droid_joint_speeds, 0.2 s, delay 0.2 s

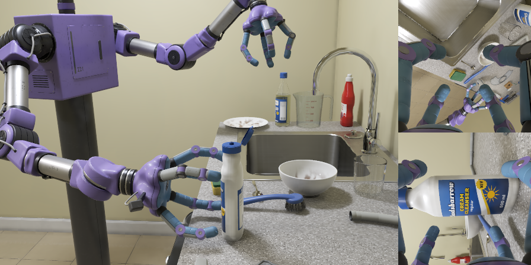R joints 23 32 66 -83 32 -40, 838 -496 95, 97 24 -8, -23 67 -71, 151, tips 0 -86 179, 84 0 179, 0 84 179, -84 0 179. L joints 72 -8 60 70 -142 -89, 801 85 334, 32 -32 -89, 91 37 20, 84, tips 0 52 179, 52 0 179, 0 -52 179, -52 0 179. Camera 1146 -1214 444, -42 87 -26, 91 42 -4

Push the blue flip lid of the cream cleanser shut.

[0.10, -0.05, -0.12, -0.02, 0.03, -0.07, 0.29, 0.000, 0.013, 0.000, -0.014, 0.000, 0.000, 0.000, -0.014, 0.000, 0.014, 0.000, 0.000, 0.00, 0.00, 0.00, 0.00, 0.00, 0.00, 0.57, 0.000, 0.000, 0.000, 0.000, 0.000, 0.000, 0.000, 0.000, 0.000, 0.000, 0.000, 0.000]
